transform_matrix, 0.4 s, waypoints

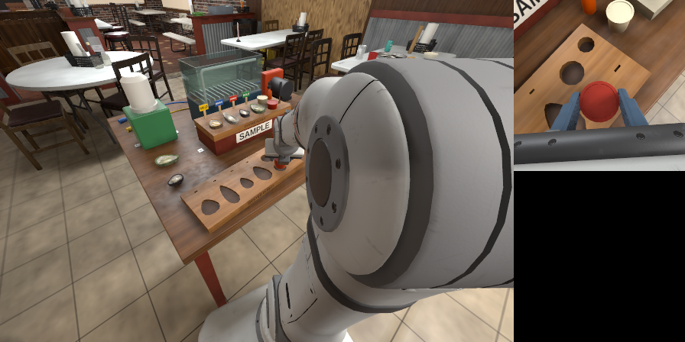R 443 -179 74, 51 -26 -82, -46 -89 0, 50. Base. Camera -1 115 498, 67 -31 -68, -42 -91 0
matrix: 0.729 -0.461 0.506 0.443 -0.381 -0.887 -0.260 -0.179 0.569 -0.003 -0.823 0.074; gripper: 0.050
base: 0.000 0.000 0.000

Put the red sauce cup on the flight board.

matrix: 0.729 -0.461 0.505 0.449 -0.381 -0.887 -0.260 -0.184 0.568 -0.004 -0.823 0.060; gripper: 0.048
